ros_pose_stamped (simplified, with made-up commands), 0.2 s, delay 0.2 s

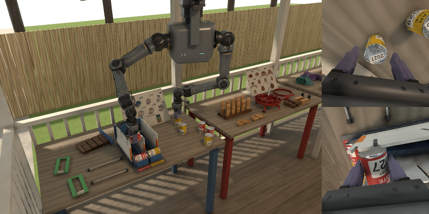R 395 -469 973, 0 0 -100, -92 -40 0, 53. L -18 -98 898, -1 0 -100, 86 -51 0, 74. Base. Camera 1746 -396 1872, -89 8 -44, 11 99 -4
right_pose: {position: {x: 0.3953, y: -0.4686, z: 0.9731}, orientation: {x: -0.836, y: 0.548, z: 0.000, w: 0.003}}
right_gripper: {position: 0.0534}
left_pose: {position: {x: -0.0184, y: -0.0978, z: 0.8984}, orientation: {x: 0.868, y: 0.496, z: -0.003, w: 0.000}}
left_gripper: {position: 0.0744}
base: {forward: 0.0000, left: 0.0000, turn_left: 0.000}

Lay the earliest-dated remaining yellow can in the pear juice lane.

right_pose: {position: {x: 0.3944, y: -0.4687, z: 0.8916}, orientation: {x: -0.837, y: 0.548, z: -0.002, w: 0.003}}
right_gripper: {position: 0.0424}
left_pose: {position: {x: -0.0181, y: -0.0984, z: 0.8752}, orientation: {x: 0.868, y: 0.496, z: -0.004, w: 0.001}}
